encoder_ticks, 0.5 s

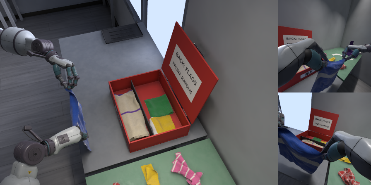R joints 86 50 -46 122 46 -69 64, 747 -120 283, 24 38 -90, 96 2 26, 0, tips 19 49 154, 31 63 155, 5 63 154. L joints 110 63 -77 106 125 -29 4, 750 133 347, -5 -76 -65, -86 37 -36, 0, tips 21 -52 151, 30 -69 154, 6 -70 152. Torso joints 406. Base. Camera 838 -705 1254, 20 59 -78, 95 -32 0
3022,2622,1525,3441,2568,1260,2772,0,19,49,154,31,63,155,5,63,154,3300,2767,1172,3252,3476,1717,2097,0,21,-52,151,30,-69,154,6,-70,152,406,0,0,2048

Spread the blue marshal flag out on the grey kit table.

3100,2615,1480,3518,2485,1100,2786,0,23,67,148,29,50,150,6,58,152,3411,2837,991,3380,3167,1885,2480,0,23,-59,148,29,-61,151,6,-70,152,406,0,0,2048
